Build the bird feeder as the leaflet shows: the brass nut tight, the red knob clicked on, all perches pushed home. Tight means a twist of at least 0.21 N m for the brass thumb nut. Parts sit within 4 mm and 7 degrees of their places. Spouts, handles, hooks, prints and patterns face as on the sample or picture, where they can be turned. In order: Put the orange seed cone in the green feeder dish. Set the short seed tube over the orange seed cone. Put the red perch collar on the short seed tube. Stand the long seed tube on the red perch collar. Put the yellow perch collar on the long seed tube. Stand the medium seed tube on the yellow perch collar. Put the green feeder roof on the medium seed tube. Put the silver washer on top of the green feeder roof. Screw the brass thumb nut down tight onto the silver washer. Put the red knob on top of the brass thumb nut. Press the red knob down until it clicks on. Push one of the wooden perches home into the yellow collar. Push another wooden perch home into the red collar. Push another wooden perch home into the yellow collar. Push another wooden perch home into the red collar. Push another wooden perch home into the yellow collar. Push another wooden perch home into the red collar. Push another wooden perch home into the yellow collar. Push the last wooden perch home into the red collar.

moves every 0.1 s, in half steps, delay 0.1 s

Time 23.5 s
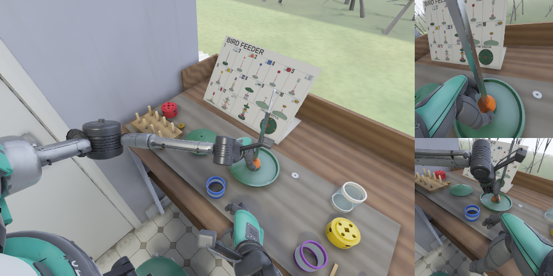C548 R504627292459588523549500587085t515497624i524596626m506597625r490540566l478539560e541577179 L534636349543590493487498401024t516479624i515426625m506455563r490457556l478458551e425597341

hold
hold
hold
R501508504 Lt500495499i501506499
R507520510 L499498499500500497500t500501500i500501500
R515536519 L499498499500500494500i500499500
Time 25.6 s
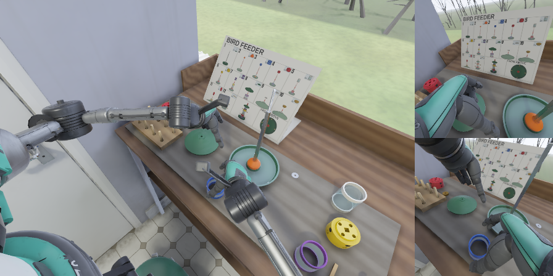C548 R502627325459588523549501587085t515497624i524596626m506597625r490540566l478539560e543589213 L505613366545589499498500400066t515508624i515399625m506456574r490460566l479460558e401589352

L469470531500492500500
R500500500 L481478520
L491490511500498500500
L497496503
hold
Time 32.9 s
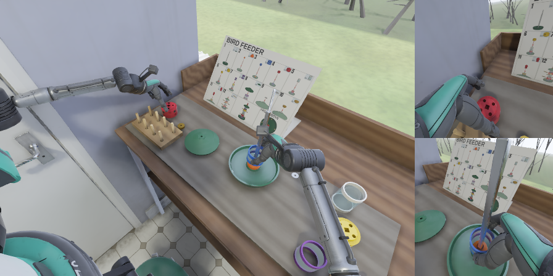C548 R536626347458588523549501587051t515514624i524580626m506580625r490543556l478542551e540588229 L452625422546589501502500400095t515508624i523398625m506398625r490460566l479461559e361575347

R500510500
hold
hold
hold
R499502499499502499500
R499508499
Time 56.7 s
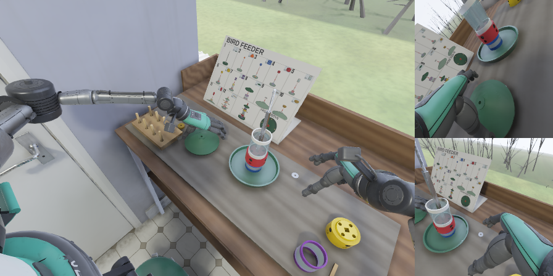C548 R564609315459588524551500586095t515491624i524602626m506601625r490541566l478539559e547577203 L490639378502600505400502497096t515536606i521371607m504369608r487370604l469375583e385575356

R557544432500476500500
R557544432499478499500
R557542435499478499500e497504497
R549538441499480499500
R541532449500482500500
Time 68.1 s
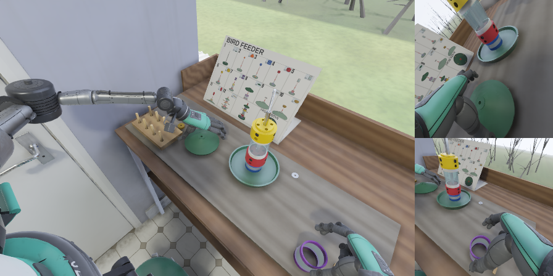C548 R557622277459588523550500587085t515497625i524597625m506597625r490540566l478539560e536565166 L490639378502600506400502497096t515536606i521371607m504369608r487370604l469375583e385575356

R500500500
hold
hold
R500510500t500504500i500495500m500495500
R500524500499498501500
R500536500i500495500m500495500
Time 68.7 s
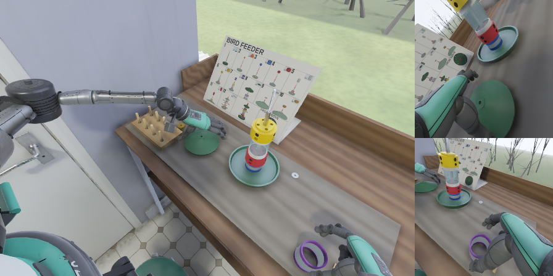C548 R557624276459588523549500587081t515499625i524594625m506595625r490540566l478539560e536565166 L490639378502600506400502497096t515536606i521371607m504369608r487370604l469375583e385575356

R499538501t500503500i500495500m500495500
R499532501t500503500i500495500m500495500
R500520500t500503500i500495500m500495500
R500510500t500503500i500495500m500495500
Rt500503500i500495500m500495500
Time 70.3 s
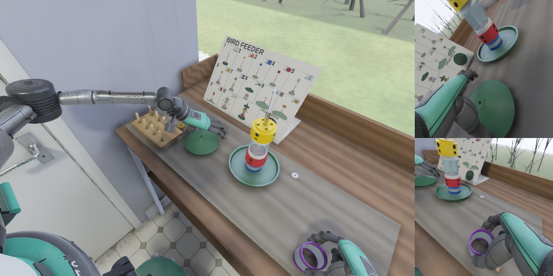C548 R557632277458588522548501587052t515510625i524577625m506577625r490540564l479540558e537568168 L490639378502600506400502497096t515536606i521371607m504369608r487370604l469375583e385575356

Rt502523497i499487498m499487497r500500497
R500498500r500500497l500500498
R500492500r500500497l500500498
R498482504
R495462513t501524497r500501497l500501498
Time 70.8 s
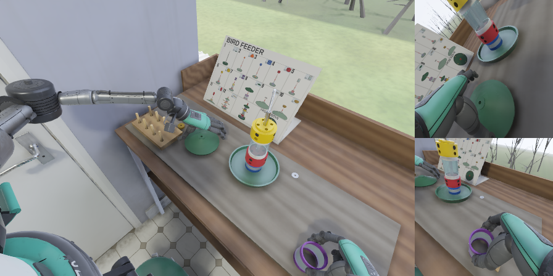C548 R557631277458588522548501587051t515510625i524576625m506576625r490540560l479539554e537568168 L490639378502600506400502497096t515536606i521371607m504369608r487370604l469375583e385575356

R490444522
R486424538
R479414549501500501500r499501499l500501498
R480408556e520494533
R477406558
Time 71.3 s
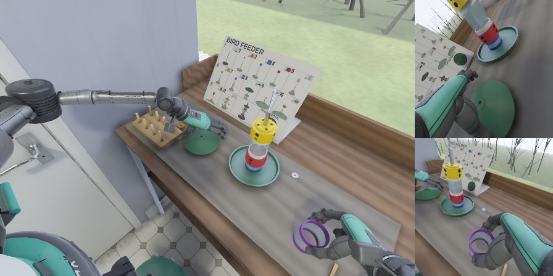C548 R554613285458588523549500587051t515510625i524576625m506576625r490541557l478541552e538567171 L490639378502600506400502497096t515536606i521371607m504369608r487370604l469375583e385575356

R477404558m500489497r500501499l500501499
R476406557
R479406557
R479406557
R478408556
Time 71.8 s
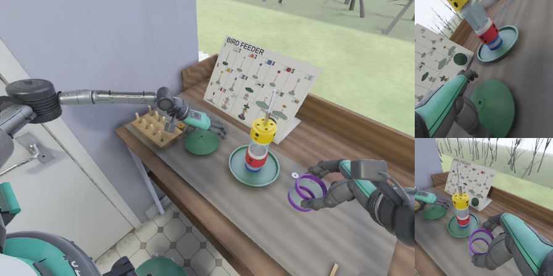C548 R548589300458588523549501587051t515510625i524576625m506576625r490542556l478542551e545566184 L490639378502600506400502497096t515536606i521371607m504369608r487370604l469375583e385575356

R478408556e517474572
R479408557e512468570
R479408557
R479412557
R477412558
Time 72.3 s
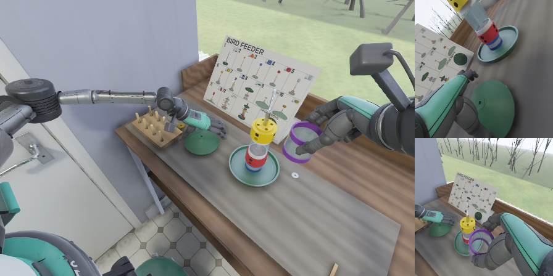C548 R542565315458588523548501588051t515510625i524576625m506576625r490542556l478542551e549559203 L490639378502600506400502497096t515536606i521371607m504369608r487370604l469375583e385574356

R477416564
R478422568
R480438573
R482458576
R488494573e476478563
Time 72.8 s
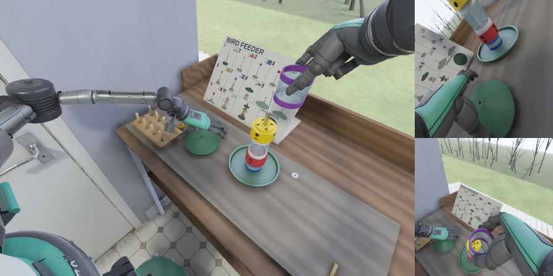C548 R537545333458588522548501588051t515510625i524576625m506576625r490542556l478542551e546548226 L490639378502600506400502497096t515536606i521371607m504369608r487370604l469375583e385575356

R493528566
R498562548
R500586530
R504598513
R503596503
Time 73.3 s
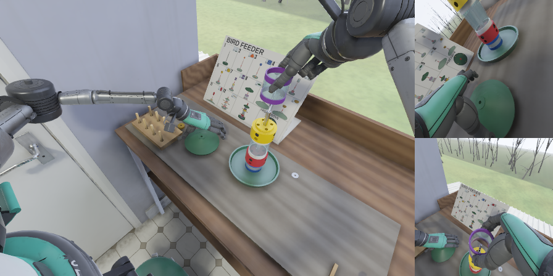C548 R535558347458588522548501588051t515510625i524576625m506576625r490542556l478542551e542550236 L490639378502600506400502497096t515536606i521371607m504369608r487370604l469375583e385575356

R500584500t500524497r500501500e511534479
R497570500e508524482
R499544499e505518490
R499524499
R501510499
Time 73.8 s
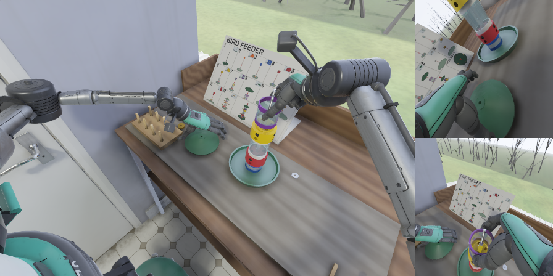C548 R535576347458588523548500588051t514510625i524576625m506576625r490543556l478542551e544559233 L490639378502600506400502497096t515536606i521371607m504369608r487370604l469375583e385575356

hold
hold
hold
R499502501499502499500
R499508501497502497500
R497514500
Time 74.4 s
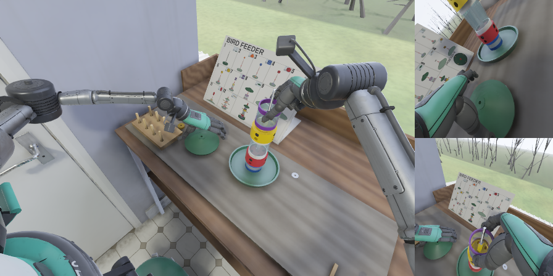C548 R535578347458588523549501587051t514510625i524576625m506576625r490543556l478542551e544560232 L490639378502600506400502497096t515536606i521371607m504369608r487370604l469375583e385575356

R497516500499500499500
R500514500
R500512500
hold
hold
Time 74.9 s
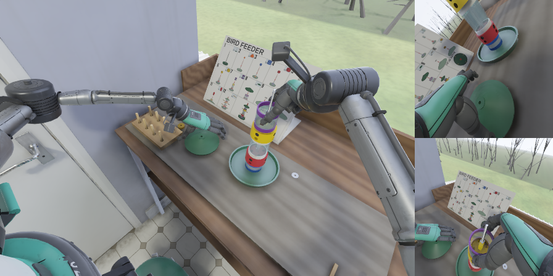C548 R535580347460589523549500587051t514509625i524575625m506576625r490543556l478542551e544561232 L489639377502600506400502497096t515536606i521371607m504369608r487370604l469375583e385575356

Rt502524496i498489498m500489497
hold
hold
hold
R497498497
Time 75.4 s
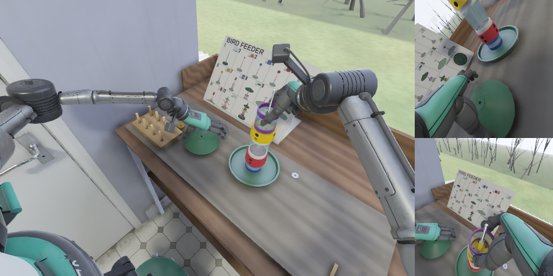C548 R536581347459589522549501587051t514510624i523576625m506576625r490543556l478542551e544561232 L490639378502600505400502497096t515536606i521371607m504369608r487370604l469375583e385575356

R499494499
R499492499
R499490499
hold
Rt503524497i499488498
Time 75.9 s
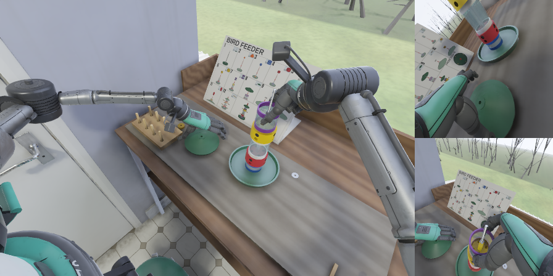C548 R535580347459589522549501587051t514510624i523576625m506576625r490543556l478542551e544561233 L490639378502600505400502497096t515536606i521371607m504369608r487370604l469375583e385575356

hold
hold
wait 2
R500498500
R501498501500498500500
R503500503
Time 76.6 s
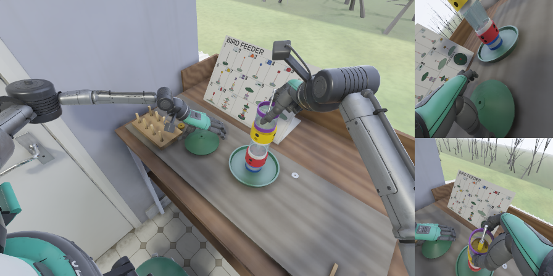C548 R535580347459589522549501587051t515510624i523576625m506576625r490543556l478542551e544560233 L490639378502600506400502497096t515536606i521371607m504369608r487370604l469375583e385575356

R501506501
R500508500501500501500
R500506500
hold
hold
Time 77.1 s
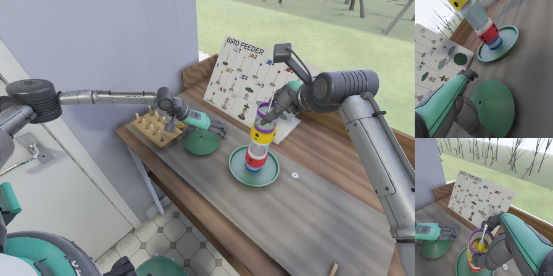C548 R536581347459588522548501587051t516510624i523576625m506576625r490543556l478542551e544561233 L490639378502600506400502497096t515536606i521371607m504369608r487370604l469375583e385575356

hold
R501500499500500503500t500512499i499494499m500494499 L500514500t500495505i500505505m500506505r500505505l502505506
Rt500501500i500499500m500499500 L500528500500502500500t500489509i500511509m500511509r500511509l503510510
R501500499501500504500t500499500i500501500m500501500 L500532500t500488509i500512510m500512510r500511509l502511511
R500500500504500504500t500499500i500502500m500502500 L500524500t500491507i500513509m500512509r500512509l501510509
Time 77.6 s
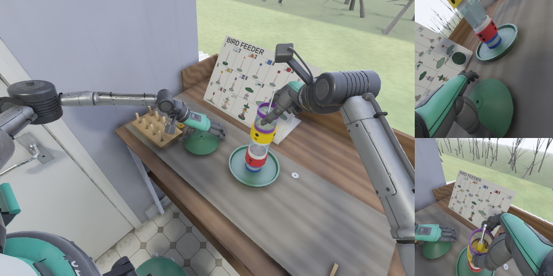C548 R536581347458588522548501587052t515509624i523576625m506576625r490543556l478542551e544561233 L490642378502600505400502498096t515532610i521375611m504374612r488374609l471379589e386576355

R500498500t500499500i500503500m500503500 L500514497t501498503i500507505m500506505r500505504l500503503
R501498499501500501500t500498500i500503500m500503500 L499514499501500501500t500499500i499501500m500499499
R507494499t500493500i500510500m500510500r500499502l500499503
R513490496499500499500t500492500i500513500m500513500r500498506 Lt501496502i499505502m501503501r500502501l500501501
R527482489497500497500t500495500r500499505l501498506 Lt501494503i500506503r500505503l500504503
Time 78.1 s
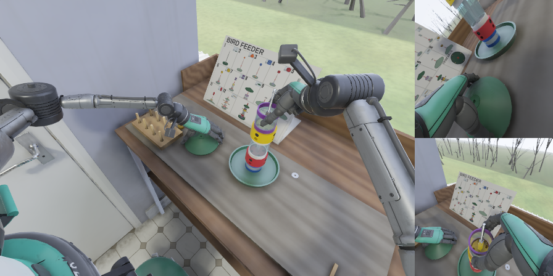C548 R536580347456586524548501587061t515505624i524581625m506582625r490543557l478542551e545562232 L490644378503600507400503498096t514529613i521380616m504379617r488384616l472387596e386577355

R539476481496500496500t500499500r500499503l500499503
R548472478r500500502l501498503 Lt500495502m499506502r500502501
R548474478497500497500r500500502l501499503
R539480483r500500502 Lt499495502i500507503m500507502r500502501
R526488490r500500502 Lt499494503i500508504m500507503
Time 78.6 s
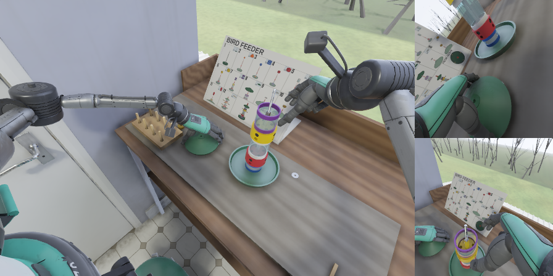C548 R545574342458588522548501587076t515501624i524592625m506592625r490541563l479539557e545559230 L490643378502600507400502498096t515526615i521380616m504379617r487385617l471391599e386577355

R513494496r500500502l500500502
Rl500500501 Lt498493503i500509504m500508503r500504501
Rr500499501
Rr500499501 Lt498491503i500510504r501505502
Lt498490504i500510505m500509503r501503501
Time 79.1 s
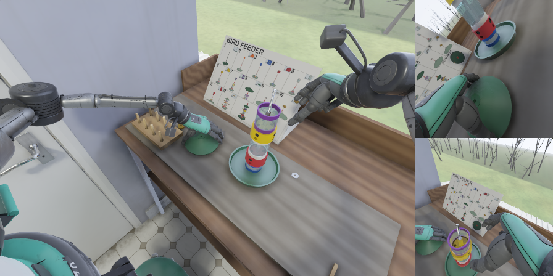C548 R549572340459588522548501587076t515501624i524592625m506592625r490541565l479539559e546559229 L490643378501600507400502498096t515526616i521381616m504379617r487386617l471391599e386577355

hold
R503504506 Lt498489504i500512505r500505502
Lt498488504
R503504506 Lt498487505i500513505m500510503
Lt498486505
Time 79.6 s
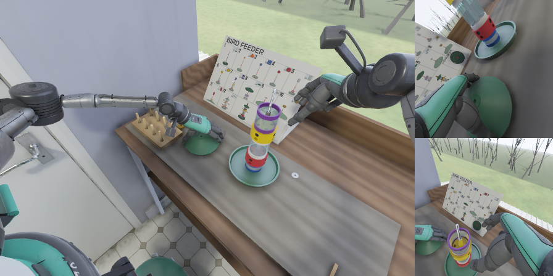C548 R549572340459588522548501587076t515501624i524592625m506592625r490540566l479539559e545559229 L490643378501600507400501498096t515525616i522381617m504380617r487386618l471391599e386577355

R503502503 Lt497485505i499513505r501505502
Lt497484506i499514506m501511504r501506502
Lt497483506
Rt500498500i499503500m499492498
Rt500494500i496508500m498469487 Lt498481506i500515506
Rt500490499i493511499m499457469 Lt498480507i500516506m501511503
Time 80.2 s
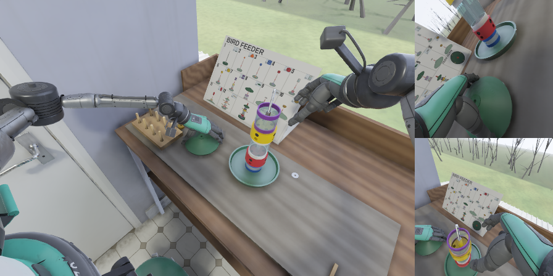C548 R549573340459588522548501587076t515500624i523593625m506591625r490540566l479539559e545559230 L490643378502600507400502498096t515526616i521381617m504381618r488386618l471391599e386577355

Rt500489499i493510498m501462456 Lt498479507
Lt498478507i499517506m500512503r500507502
Lt498477507i499517506
Rm500498493 Lt498476507i499518506m500512503
Rm500500495 Lt498475507m501513503r501506502
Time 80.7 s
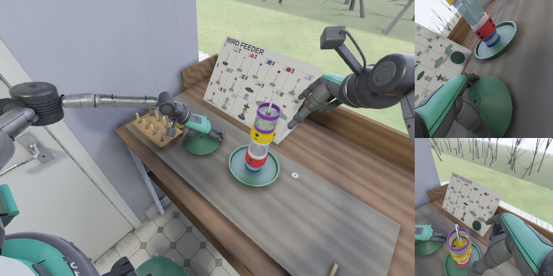C548 R549573340459588522548501587071t515488623i516605624m506543579r490540566l479539559e545559230 L490643378502600507400502498096t515526616i522382617m504381618r487387618l471391599e386577355

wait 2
L499514499
L499512499
L499504499
L497496500
L499490499t497477507r501507503
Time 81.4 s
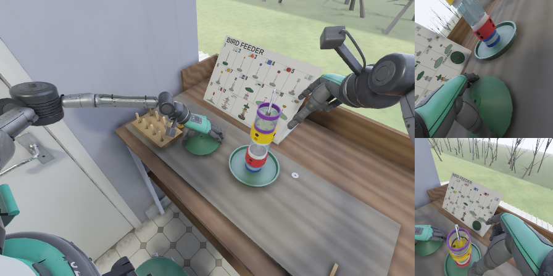C548 R549573340459588522548501587072t515488623i515605624m506543574r490540566l479539559e545559230 L490643378501600507400501498096t515525617i522382617m504382618r488387618l471391599e386577355

L500486500
L500488500
Lr500509503
hold
hold
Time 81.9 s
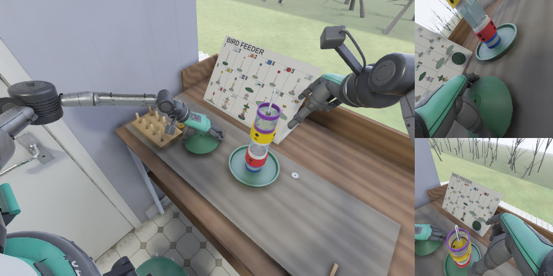C548 R549573341459588522548501587072t515488623i515605624m506543574r490540566l479539559e545559230 L490641378502600506400502498096t515525617i522382617m504382618r488387618l471391599e385576355

hold
hold
hold
Lt496478507i499518507r501509503
hold
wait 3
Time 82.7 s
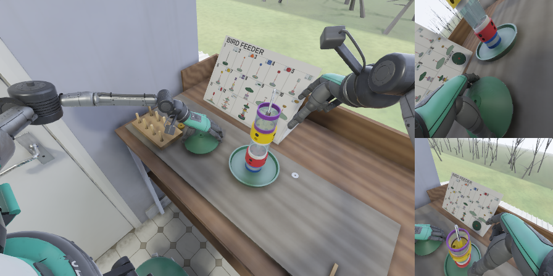C548 R549573341459588522548501587072t515488623i515605624m506543574r490540566l479539559e545559230 L490641378502600506400502498096t514525616i522383617m504383618r488387619l471391599e385576355

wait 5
Lt497479507i498518506m501511503r501509503
hold
hold
hold
R503510500500498497500t500510502i500488502 L501490499
R507526499500494494500t500516501i500483498 L503480500
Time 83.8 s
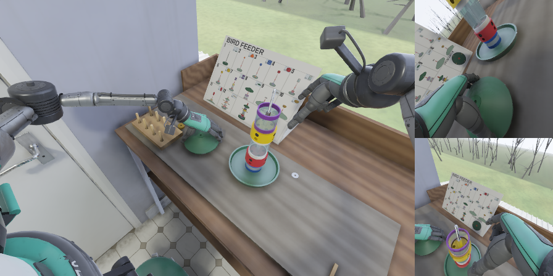C548 R549573341459589522548501588071t515488623i515605624m506543574r490540566l479539559e545559230 L490641378502600506400502498096t515526616i521383618m504383619r488388619l471391599e385576355

R514548498499488490500t500515499i500484496e500512497 L507458505499498501500e504480504
R521568497496484487500t500511494i500488488 L512438508
R526584496495482483500t500509488i501488485 L521416511
R527598497495478480500t501511484i501489488 L526404511
R528600498495476477500t501510488i501490494 L532394511500500503500
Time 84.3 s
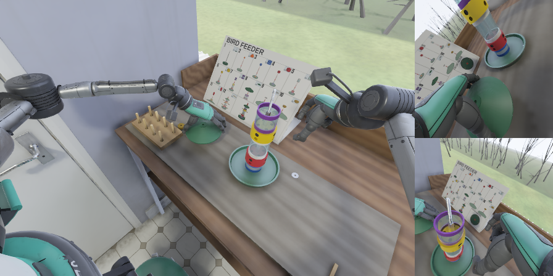C548 R554590340467593515537498593036t516510616i516579611m506543574r490540566l479539559e545563229 L493626380501600505400501497096t515526616i521383618m504383619r488388619l471391599e387572356

R530602497495478477500t501512493i500498499 L534394510
R530600494497478479500t500504498i500496500e494530508 L535394503499500501500e541460506
R529600496497478479500t500504499e492528512 L534394496499500501500
R529598496497478479500t500502500 L533396486
R529600496495478480500 L535398479499500501500
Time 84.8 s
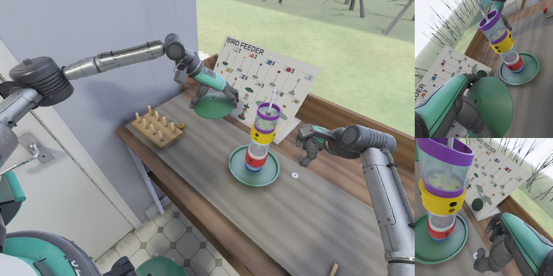C548 R563617339484599505516497599021t517521607i517571608m506543574r490540566l479539559e543572232 L502598380500600504400500497096t515526616i521383618m504383619r488388619l471391599e397562358

R526590496495480480500t500500499i501497499 L538400471t497479507i499516506r500509503
R523578498497482481500t500506498i501492497m500500497r500500498l500501498 L541402465500500503500
R517556498498486486500t500501499i500498499m500500499r499500500l500501500 L543408455500500503500
R509536498499492493500i499503501m500500501r500500501l500500501 L544412447e553452484
R504514499499496496500t500498501m500500502r500500501 L545420440499500501500e553452478
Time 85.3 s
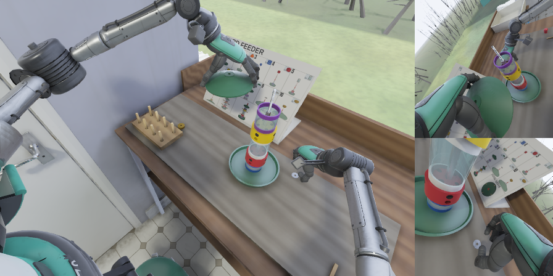C548 R569637338498600501500499600015t517525606i518566606m506543573r490540565l479540559e539580237 L513573371498600503400498497096t515526616i521383618m504383619r487388619l471391599e410552356

Re500498500 L548426434e558454477
L556448430e562464470
R503492500 L561454431500500500500
L561486436
L558498447
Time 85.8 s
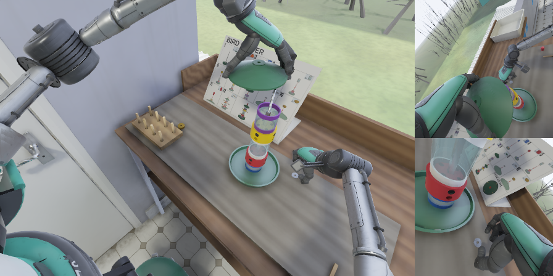C548 R570638338499600500498500600019t517523606i517571608m506543574r490540566l478539560e539580238 L527558354497600502400497497096t515526616i521383618m504383619r487388619l471391599e425541349

L544510465500500500500
L528512483
L512508495r501509503
Lt496480507
L499498499
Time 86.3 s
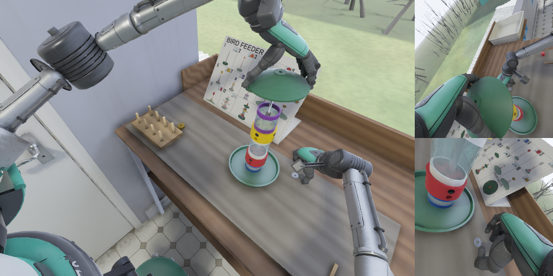C548 R570638338499600500498500600019t517523606i517571608m506543574r490540566l478539560e539580238 L535560347496600502400496497096t515526616i521383618m504383619r487388619l471391599e435541343

hold
Lt496480506i498516505r501507502
hold
hold
Lr501510503
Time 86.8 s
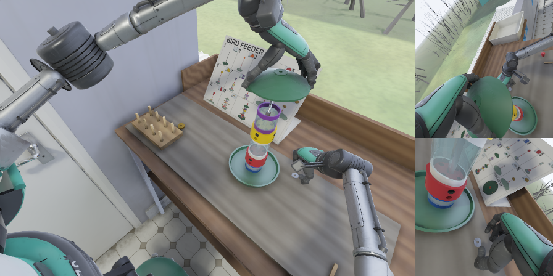C548 R570638338499600500498500600019t517523606i517571608m506543574r490540566l478539560e539580238 L536560347496600502400496497096t515526616i521383617m504383619r488388619l471391599e435541344

R499498499
R497496497 L500500500499500501500
hold
L499498499500500500500
hold
hold
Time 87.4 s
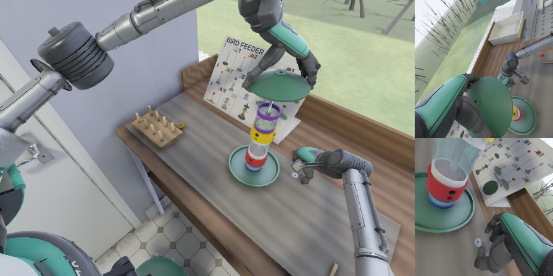C548 R569638338499600500498500600019t517523606i517571608m506543574r490540566l478539560e539580237 L535560347496600501400496497096t515525617i521383617m504383619r488388619l471391599e435541343

L499502501503500500500
L499504501504500502500t494482506i499517506
L500506500507500502500
L500506500507502502500
hold
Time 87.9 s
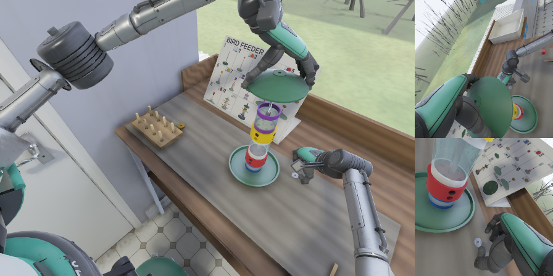C548 R569638338499600500498500600019t517523606i517571608m506543574r490540566l478539560e539580238 L535561347495600504400495497096t515526616i521383617m504383619r488388619l471391599e435541343

hold
hold
L499500499
L499502499501500501500
L497506500
L499508499
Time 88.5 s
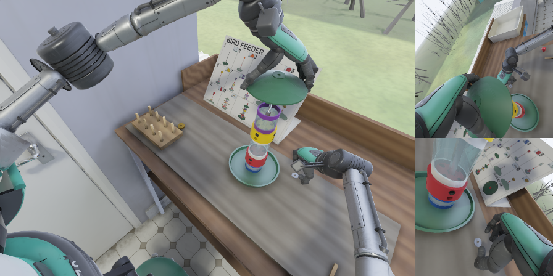C548 R569638338499600500498500600019t517523606i517571608m506543574r490540566l478539560e539580238 L535562348494600507400494498096t514526616i521383617m504383619r488388619l471391599e435541344

L499510499501498499500
L499506499
L499504501500500500500
hold
hold
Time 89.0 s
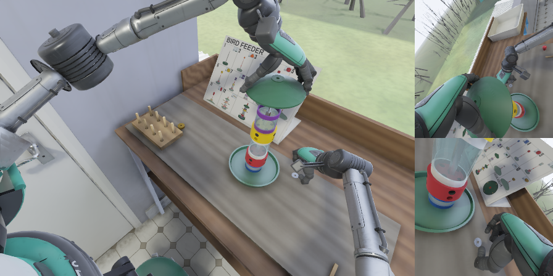C548 R569638338499600500498500600019t517523606i517571608m506543574r490540566l478539560e539580238 L535564348494600507400495497096t514526616i521383617m504383619r488388619l471391599e434542344

hold
L499508499
L499520499t497481506
L500534500
L500542500e492516510
L500544500e490516509
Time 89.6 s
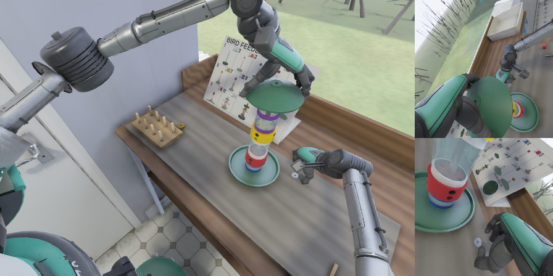C548 R569638338499600500498500600019t517523606i517571608m506543574r490540566l478539560e539580238 L535568348494600507400495497096t515526616i521383617m504383619r488388619l471391599e434544345

L500540497e495512507
L499532499
L500518500
L500508500
L499506499
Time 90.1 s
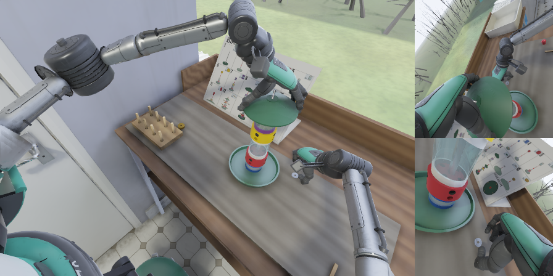C548 R569638338499600500498500600019t517523606i517571608m506543574r490540566l478539560e539580237 L535578348494600507400495497096t515526616i521383617m504383619r488388619l471391599e432547347

L499504499
hold
hold
L500498500501500501500
L500496500
L500494500t496482506r501511503
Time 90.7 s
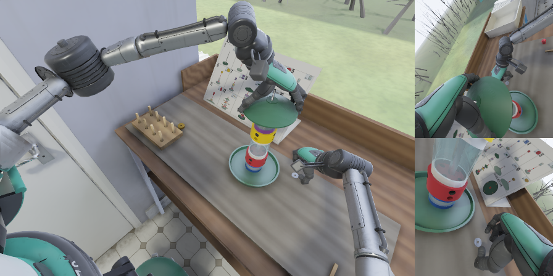C548 R569638338499600500498500600019t517523606i517571608m506543574r490540566l478539560e539580237 L535578348494600507400494497096t515526616i521383617m504383619r488388619l471391599e432548347

L500492500
hold
hold
hold
L499496499
L499494499
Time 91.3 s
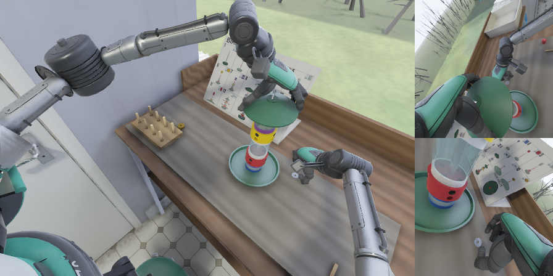C548 R569638338499600500498500600019t517523606i517571608m506543574r490540566l478539560e539580237 L535578348494600508400494497096t515526616i521383617m504383619r488388619l471391599e432547347

L500492500
L500490500
L500486500
L499486499499500499500
L499486499
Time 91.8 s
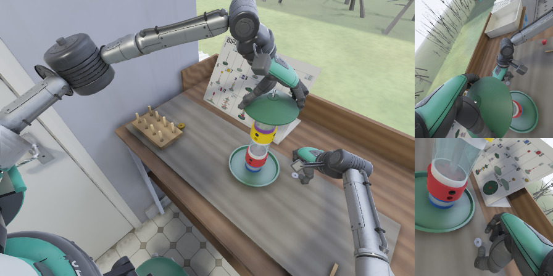C548 R569638338499600500498500600019t517523606i517571608m506543574r490540566l478539560e539580237 L535576348494600508400494497096t515526616i521383617m504383619r488388619l471391599e433546346

L500488500
L500488500
L499488499
L499486499
L500486500
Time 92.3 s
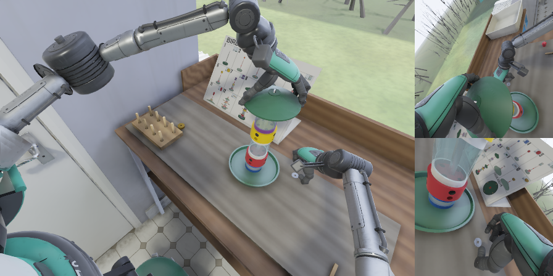C548 R569638338499600500498500600019t517523606i517571608m506543574r490540566l478539560e539580237 L535573348495600507400495497096t515526616i521383617m504383619r488388619l471391599e433545346

L500488500t495482506m502510503r501512504
L500488500
L499488499
L499488499r501509503
L499486499
